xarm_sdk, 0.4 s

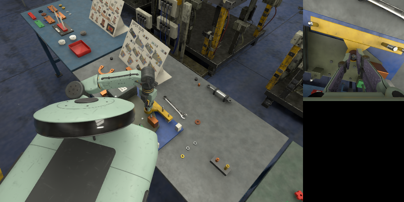R 567 -36 82, -1 1 -100, -30 -95 0, 16. Base. Camera -91 -245 1005, 59 17 -79, 28 -96 0
arm.set_servo_cartesian([566.7, -35.9, 81.9, -179.8, 0.4, -17.7])
arm.set_gripper_position(114)
base.move(0.0, 0.0, 0.0)

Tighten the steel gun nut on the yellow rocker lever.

arm.set_servo_cartesian([566.7, -36.0, 81.9, -179.8, 0.4, -21.1])
arm.set_gripper_position(51)
